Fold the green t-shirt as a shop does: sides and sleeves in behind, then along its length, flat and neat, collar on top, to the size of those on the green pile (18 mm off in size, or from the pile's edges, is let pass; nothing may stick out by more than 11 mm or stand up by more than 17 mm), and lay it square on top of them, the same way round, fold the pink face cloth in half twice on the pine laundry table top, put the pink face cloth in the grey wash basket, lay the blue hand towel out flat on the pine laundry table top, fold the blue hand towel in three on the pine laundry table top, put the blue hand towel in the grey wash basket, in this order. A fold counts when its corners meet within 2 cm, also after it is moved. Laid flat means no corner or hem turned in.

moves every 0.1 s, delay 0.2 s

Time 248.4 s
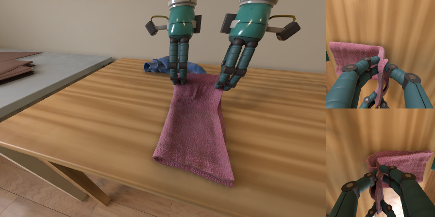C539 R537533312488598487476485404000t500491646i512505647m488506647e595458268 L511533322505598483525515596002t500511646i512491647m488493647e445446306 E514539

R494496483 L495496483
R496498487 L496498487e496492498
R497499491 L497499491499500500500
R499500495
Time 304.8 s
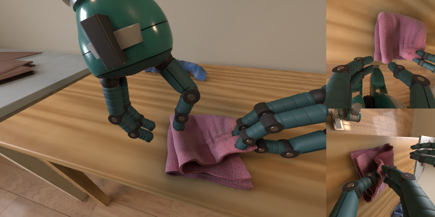C539 R533541275428567518435426517000t500491646i512505648m488506647e629463228 L502533280534594492593465490029t500523645i512477646m488477646e419443303 E514539

R501502496501500502500 L515501496502507496500t500498500i500502500m500502500
L517502495502506496500
L519504495501504498500t500498500i500502500m500502500
R499500500 L523507493500502499500t500501500i500499500m500499500
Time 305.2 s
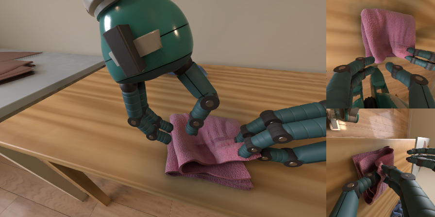C539 R533542273426565519437424516000t500492646i512505648m488506647e630466225 L509534278539592490589460479021t500519645i512480646m488481646e424445304 E514539

L525511492t500497500i500502500m500502500
L520514494t500501501i500499501m500500501
L513516495t500497500i500502500m500502500e519512503
R500500500 L507517497t500501501i500501501m500501501e512512502
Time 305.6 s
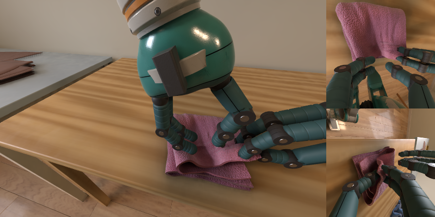C539 R533542273426565519437424516000t500492646i512505648m488506647e630466226 L518537275539591489589459477020t500518645i512481646m488481646e435451306 E514539

L503518499i500501500e506514501
L500515499
L500511499
L500507500t500501500
